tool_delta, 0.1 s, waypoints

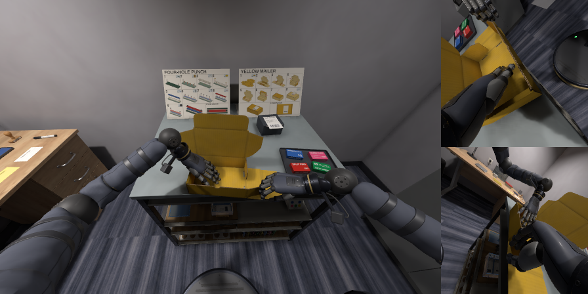R 170 500 255, -33 94 9, -91 -34 22, 16, tips 15 31 124, 21 62 125, 4 62 125, -12 62 121, -28 65 109. L -114 536 359, -23 97 3, -97 -23 6, 29, tips 56 -104 74, 27 -143 97, 4 -154 102, -17 -145 97, -40 -123 85. Base. Head -2 44. Camera 1411, 0 69 72, 100 0 0

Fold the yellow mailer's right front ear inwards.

R455538514500502495499t500500500i500500500m500500500r500500500l500500500 L500504511493502500485t499500500i500500500m501522518r500500500l500499499 B500500500 E503500
